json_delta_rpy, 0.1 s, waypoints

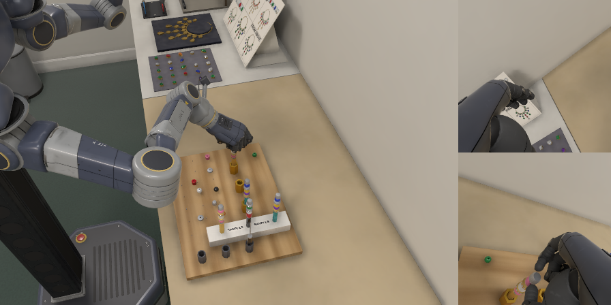R 572 -64 147, 9 12 -99, 91 -42 3, 11, tips 18 28 106, 17 65 108, 6 43 72, -10 40 63, -22 40 56. L 505 339 416, 0 0 -100, -100 0 0, 96, tips 15 12 123, 21 -106 124, 4 -106 125, -13 -107 122, -28 -104 102. Base. Camera 390 -814 974, 15 65 -74, 97 -23 -1

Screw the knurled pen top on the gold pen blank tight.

{"right": {"position": {"x": 0.5, "y": 1.9, "z": 0.0}, "rotation": {"roll": 0.3, "pitch": -0.1, "yaw": 46.5}, "index": {"index_x": 0.3, "index_y": 0.3, "index_z": 0.2}, "middle": {"middle_x": -0.5, "middle_y": 0.3, "middle_z": 1.5}, "ring": {"ring_x": 0.0, "ring_y": 0.1, "ring_z": 2.7}, "little": {"little_x": 0.2, "little_y": -0.1, "little_z": 3.2}}, "left": {"position": {"x": -0.1, "y": 0.1, "z": 0.3}, "rotation": {"roll": 0.1, "pitch": -0.1, "yaw": 0.0}}, "base": {"forward": -0.3, "left": -0.3, "turn_left": 0.0}}
